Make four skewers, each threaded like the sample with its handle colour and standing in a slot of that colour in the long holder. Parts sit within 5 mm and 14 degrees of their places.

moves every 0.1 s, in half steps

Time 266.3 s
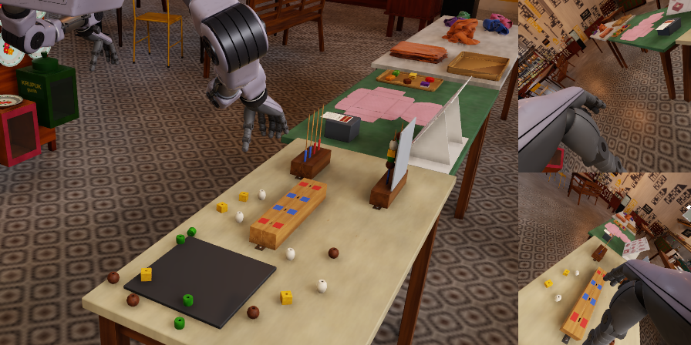C525 R506640589500600500547500588096t515488623i526605624m505606625r484606622l460602603e492556493 L370645759500600500453500412096t515512623i526395624m505394625r484394622l460398603e341598659

hold
Lm500502500
Lm500519499r501511501l500502501
Lm500544485r504542494l505524507
Lm500556462r505563467l511553495
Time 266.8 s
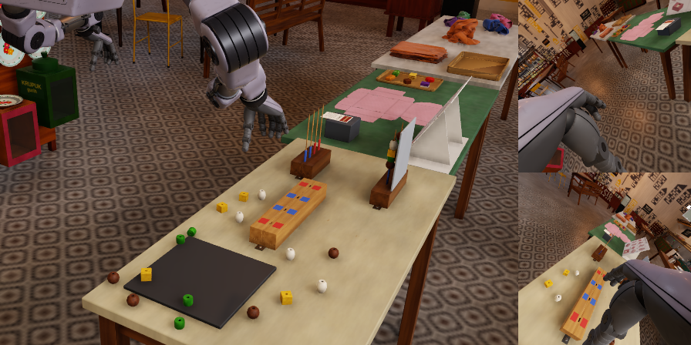C525 R506640589500600500547500588096t515488623i526605624m505606625r484606622l460602603e492556493 L370645759500600500453500412092t515512623i526395624m505415623r485409623l462404606e341598659

Li500501500m500542456r504552447l512561467
Lm500519468r501524456l507540453
Lr500505478l502512465
Li500499500m500501493r500501493l499499484
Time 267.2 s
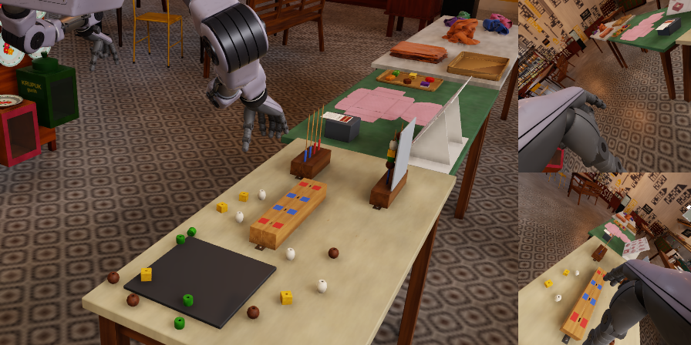C525 R506640589500600500547500588096t515488623i526605624m505606625r484606622l460602603e492556493 L370645759500600500453500412071t515512623i526396625m505457579r489461571l473463564e341598659

Li500501501m500500495r500500495l500499494
R504492511501502503500 L500484496499498497500t500497501i499508501r500499496
R511482529503502503500 L500460491495494491500t500493501i499512501l500500498
R523468552504504506500 L499432487493490486500t500490501i499512500
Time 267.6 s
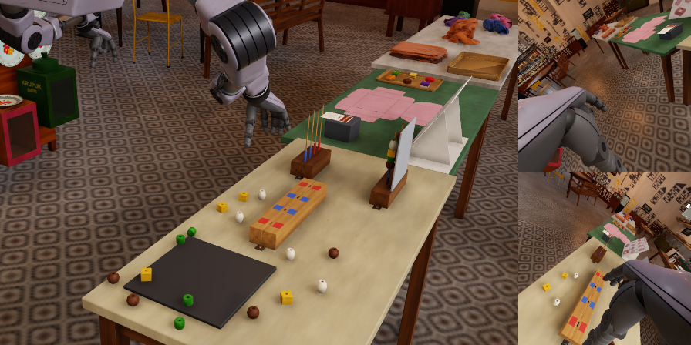C525 R507637593498600502548499588096t515488623i526605624m505606625r484606622l460602603e495555495 L370640757504600498456500410062t515507624i525405626m505456574r489460566l473463560e339598658

R531458569504508511500 L496408480490488483500t500489501i499511500
R539450574504508511500 L498396475487486479500t500490500i499510500
R541448575506508511500e558490552 L498390475487486479500t500489500i499511500
R543448576507508510500e520528538 L496388474486486478500t500489500i499511500
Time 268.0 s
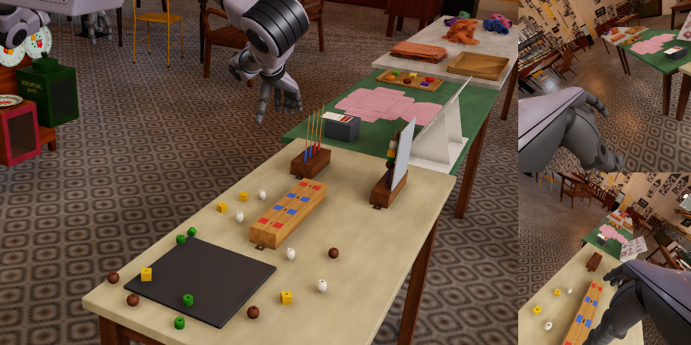C525 R515627608490599505553501585096t515488623i526605624m505606625r484606622l460602603e509552506 L370618752518598492465499406042t515494624i524418626m505456574r489460566l473462560e329595659

R543448574507508510500e494570532 L496388474486486478500t500489500i499511500
R543450574507508510500e484590541 L497402477487486479500t500489500i499511500
R546448573506508511500 L498416479490488483500t500491500i499511500
R546450569504508511500 L500442485492494488500t500492500i500505500
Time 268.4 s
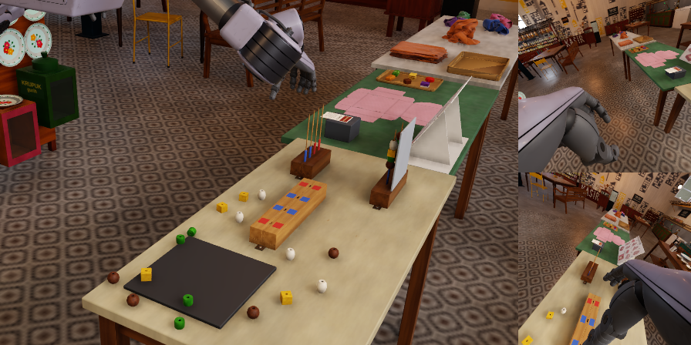C525 R525616624482598510558502582096t515488623i526605624m505606625r484606622l460602603e508567515 L370599747532594487474496404023t515482625i522432626m505456574r489460566l473462560e317589662

R550448570505508509500 L500460491495496491500t500492500i500505500
R549448572507508510500 L499480497t500490500i500504500
R550448569507508510500 L499492497t500496499i499506499
R556448567507508510500 L501498498498500499500t501483495i498520493m500500498r500500498l500500498
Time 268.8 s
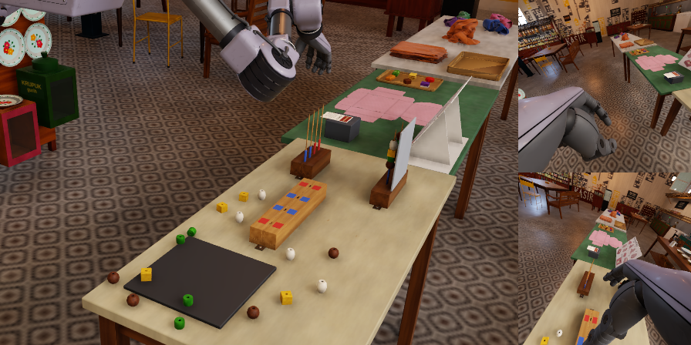C525 R535605639475596515562503579096t515488623i526605624m505606625r484606622l460602603e508581533 L370595746534593486475495403011t515473624i522438625m505456574r489460566l473462560e313586663

R557450567504508511500 L500500500t500499500i500501500m500500501r500499500l500500499
R551456558505508509500 Lt500499500i500500501m500500501r500500501l500500501
R542462547504506506500 Lt501489497i500507497m500500499r500500499l500500499
R532474532502504505500 Lt500501501i501495501m500500499r500501500l500500501
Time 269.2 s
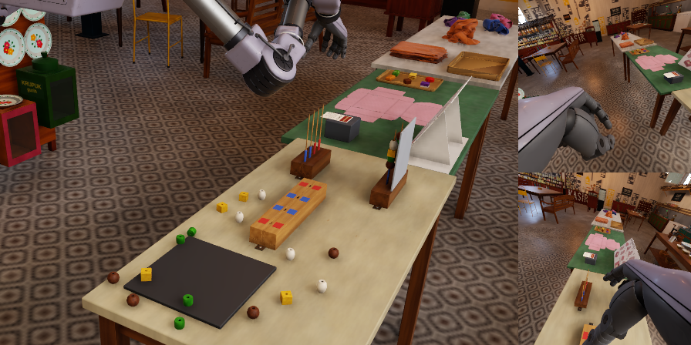C525 R545597650469593519565506576096t515488623i526605624m505606625r484606622l460602603e510586554 L370595746535593486475495403000t516464622i521448623m505456574r489460565l473462559e314586664

R521482522503504503500 Lm500501500
R512492512 Lm500500501r500500501
hold
hold
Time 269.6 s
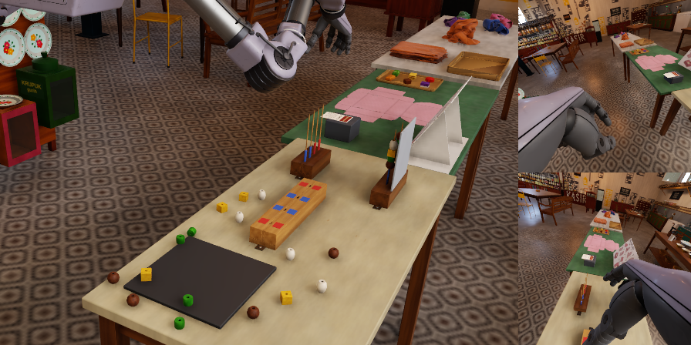C525 R547595653469593521566505575096t515488623i526605624m505606625r484606622l460602603e510585559 L370595746535593486475495403008t515470624i522437625m505457574r489460566l473462560e314586663

hold
hold
B501501496
B502501489
R500498500 B503502480
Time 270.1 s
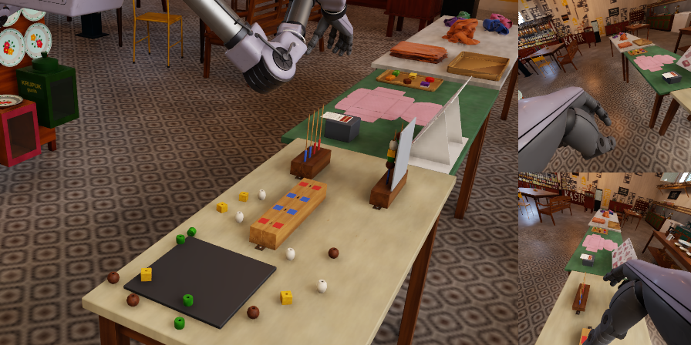C525 R548595651469593521567505574096t515488623i526605624m505606625r484606622l460602603e510586558 L372595747534593485474495404009t515470624i522437625m505456574r489460566l473462560e315586665

B504503473
B505505465
B506505458
B507506452
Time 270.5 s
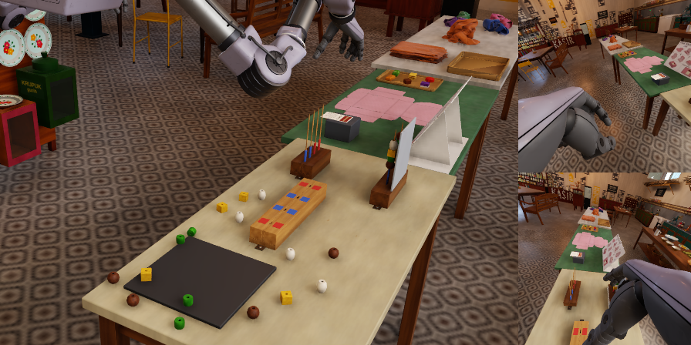C525 R555595636472593525575505566096t515488623i526605624m505606625r484606622l460602603e507585549 L391595752532593481463495407009t515470624i522437625m505456574r489460566l473462560e323586675

B508506446
B509507440
B510508435
B511508430
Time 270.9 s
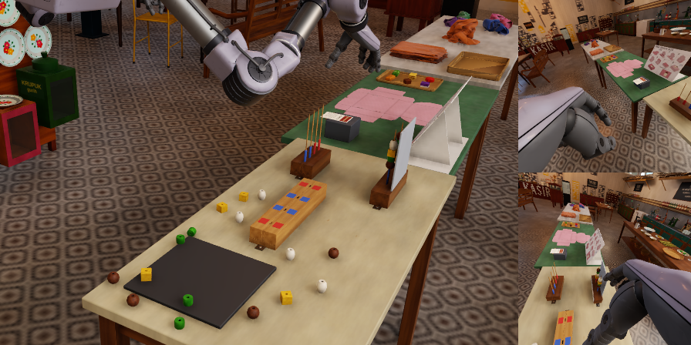C525 R561595614476593529584505553096t515488623i526605624m505606625r484606622l460602603e500585535 L417595754529593477449494414009t515470624i522437625m505456574r489460566l473462560e340586690

B511509425
B512509420
B512509418
B513509416
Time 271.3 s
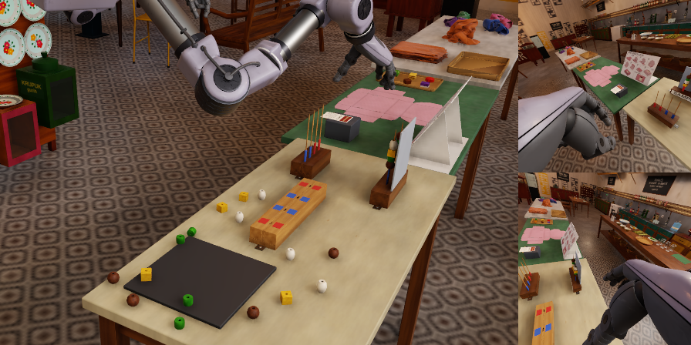C525 R564595577484593534595505530096t515488623i526605624m505606625r484606622l460602603e486585518 L461595749522593470429494430009t515470624i522437625m505456574r489460566l473462560e366586706

B513510413
B513510414
B514510413
B514510414
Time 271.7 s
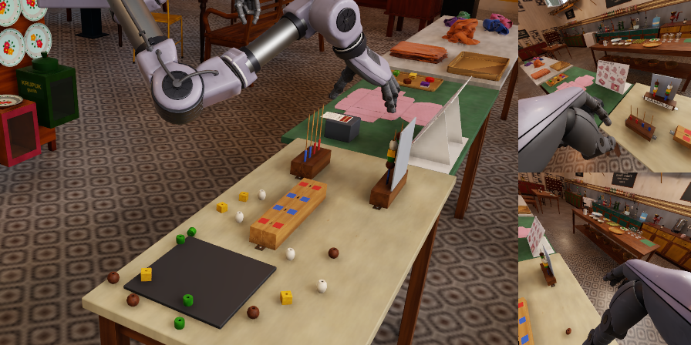C525 R558595541493593537600505505096t515488623i526605624m505606625r484606622l460602603e467585504 L502595734514593465413494451009t515470624i522437625m505456574r489460566l473462560e399586716

B513510416
B512510416
B512509421
B512509423
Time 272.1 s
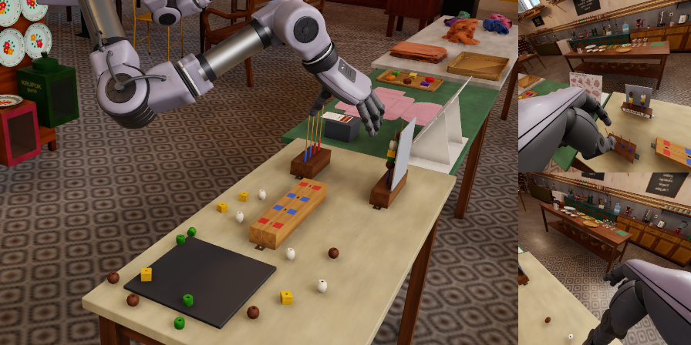C525 R543595510502593538598505481096t515488623i526605624m505606625r484606622l460602603e447585495 L535595710505593463404494473009t515470624i522437625m505456574r489460566l473462560e431586717

B512509425
B510508432
B509507437
B509506441
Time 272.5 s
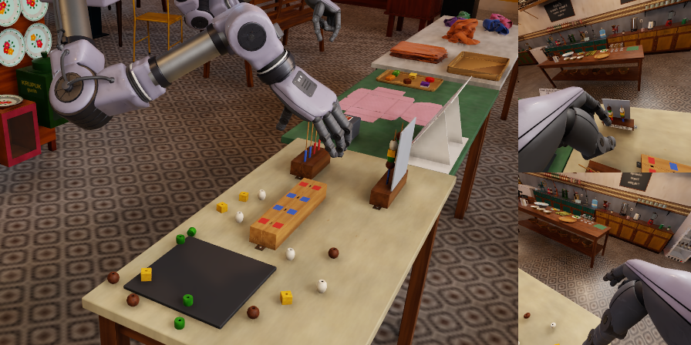C525 R526595487510593536592505462096t515488623i526605624m505606625r484606622l460602603e428585492 L557595685498593463400494492009t515470624i522437625m505456574r489460566l473462560e458586712

B508506449
B507506455
B505505461
B504504469
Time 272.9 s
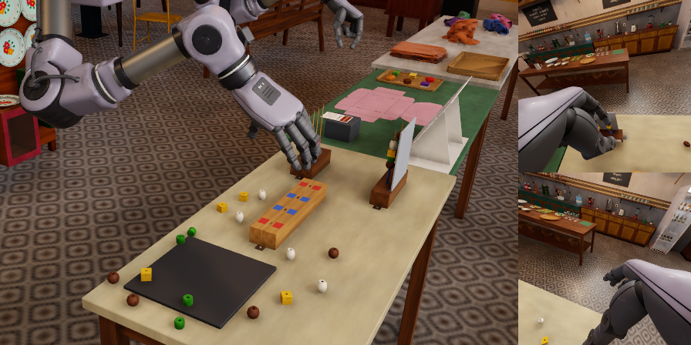C525 R513595475514593535587505451096t515488623i526605624m505606625r484606622l460602603e415585492 L569595667493593463400494505009t515470624i522437625m505456574r489460566l473462560e475586706

B504503476
B503502484
B501501492
hold
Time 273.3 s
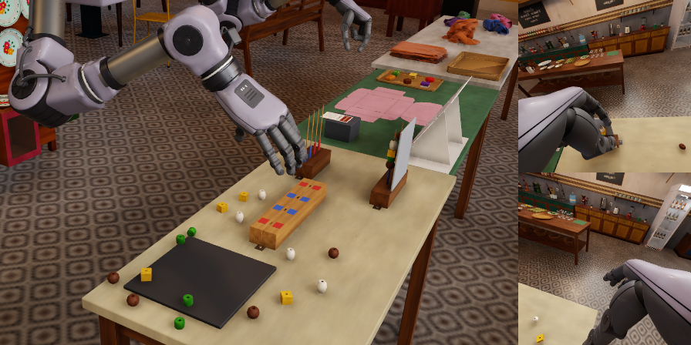C525 R509595471516593534585505447096t515488623i526605624m505606625r484606622l460602603e410585492 L572595661492593464401495509009t515470624i522437625m505456574r489460566l473462560e482586703

hold
hold
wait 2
R500504500 L500504500
R500514500e500514500 L500514500e500514500
